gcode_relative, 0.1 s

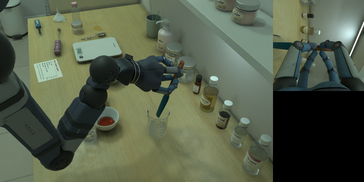R 442 110 230, 87 21 -44, 47 -59 66, 17, tips 0 -17 145, 17 -2 144, -2 16 144, -16 1 144. Base. Camera 137 -450 723, 24 71 -66, 95 -31 0

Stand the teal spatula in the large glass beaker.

G91 G1 X-3.4 Y-1.7 Z-13.1 A0.0 B0.0 C0.0 S2.5
